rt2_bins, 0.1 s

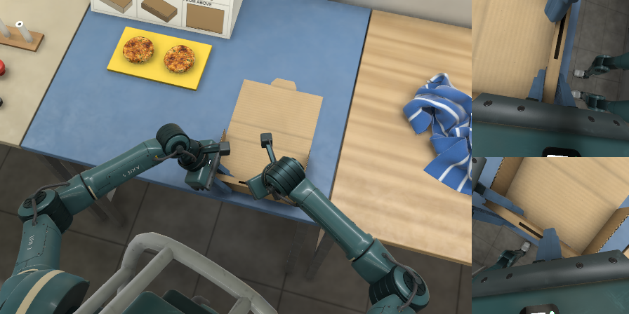R 495 -18 58, 25 25 -93, 71 -70 1, 0. L 480 69 19, -1 -56 -83, -100 -1 2, 21. Base. Camera 67 -105 1184, 38 14 -91, 28 -96 -3

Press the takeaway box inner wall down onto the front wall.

0 128 128 126 128 128 128 255 128 128 130 128 128 128 181 128 128 128
